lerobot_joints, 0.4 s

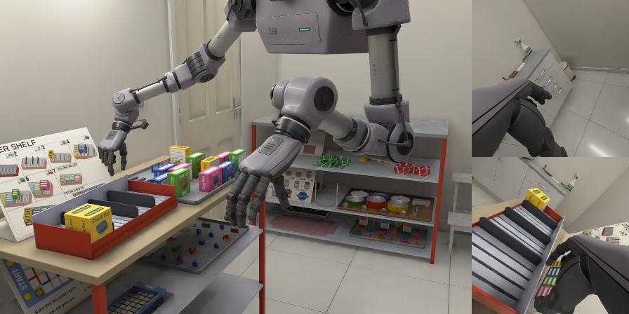R joints -5 56 62 99 -54 -75, 351 -619 133, 0 0 -100, 84 54 0, 36, tips 15 12 124, 24 81 126, 5 44 74, -11 41 66, -27 38 59. L joints -13 3 133 2 -82 2, 381 280 269, 0 0 -100, -100 0 0, 96, tips 15 12 123, 26 -105 124, 5 -106 125, -16 -106 122, -40 -102 103. Torso joints 737. Base. Camera 825 889 558, -53 -81 -25, -84 55 -1
{"right_j1.pos": -5.1, "right_j2.pos": 55.7, "right_j3.pos": 62.2, "right_j4.pos": 99.1, "right_j5.pos": -54.3, "right_j6.pos": -75.2, "right_grip.pos": 37, "right_thumb_x.pos": 15.1, "right_thumb_y.pos": 11.6, "right_thumb_z.pos": 124.4, "right_index_x.pos": 23.6, "right_index_y.pos": 81.0, "right_index_z.pos": 125.8, "right_middle_x.pos": 5.0, "right_middle_y.pos": 43.5, "right_middle_z.pos": 73.9, "right_ring_x.pos": -11.4, "right_ring_y.pos": 40.6, "right_ring_z.pos": 65.7, "right_little_x.pos": -27.1, "right_little_y.pos": 37.9, "right_little_z.pos": 59.1, "left_j1.pos": -13.5, "left_j2.pos": 3.4, "left_j3.pos": 132.7, "left_j4.pos": 2.2, "left_j5.pos": -82.2, "left_j6.pos": 2.3, "left_grip.pos": 100, "left_thumb_x.pos": 15.0, "left_thumb_y.pos": 12.0, "left_thumb_z.pos": 123.1, "left_index_x.pos": 25.9, "left_index_y.pos": -105.4, "left_index_z.pos": 124.4, "left_middle_x.pos": 5.0, "left_middle_y.pos": -106.2, "left_middle_z.pos": 125.3, "left_ring_x.pos": -16.1, "left_ring_y.pos": -106.3, "left_ring_z.pos": 121.7, "left_little_x.pos": -39.7, "left_little_y.pos": -102.0, "left_little_z.pos": 103.2, "t1.pos": 736.8, "forward.pos": 0.0, "left.pos": 0.0, "turn_left.pos": 0.0}

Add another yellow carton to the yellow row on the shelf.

{"right_j1.pos": -5.3, "right_j2.pos": 55.9, "right_j3.pos": 62.2, "right_j4.pos": 99.4, "right_j5.pos": -54.2, "right_j6.pos": -75.4, "right_grip.pos": 38, "right_thumb_x.pos": 15.2, "right_thumb_y.pos": 11.6, "right_thumb_z.pos": 124.4, "right_index_x.pos": 23.3, "right_index_y.pos": 81.2, "right_index_z.pos": 125.8, "right_middle_x.pos": 5.0, "right_middle_y.pos": 43.8, "right_middle_z.pos": 73.9, "right_ring_x.pos": -11.5, "right_ring_y.pos": 40.6, "right_ring_z.pos": 65.8, "right_little_x.pos": -27.2, "right_little_y.pos": 37.9, "right_little_z.pos": 59.2, "left_j1.pos": -13.6, "left_j2.pos": 3.0, "left_j3.pos": 132.7, "left_j4.pos": 2.0, "left_j5.pos": -82.1, "left_j6.pos": 2.1, "left_grip.pos": 100, "left_thumb_x.pos": 15.0, "left_thumb_y.pos": 12.0, "left_thumb_z.pos": 123.1, "left_index_x.pos": 25.9, "left_index_y.pos": -105.4, "left_index_z.pos": 124.4, "left_middle_x.pos": 5.0, "left_middle_y.pos": -106.2, "left_middle_z.pos": 125.3, "left_ring_x.pos": -16.1, "left_ring_y.pos": -106.3, "left_ring_z.pos": 121.7, "left_little_x.pos": -39.7, "left_little_y.pos": -102.0, "left_little_z.pos": 103.2, "t1.pos": 736.9, "forward.pos": -58.1, "left.pos": -65.8, "turn_left.pos": -1.8}
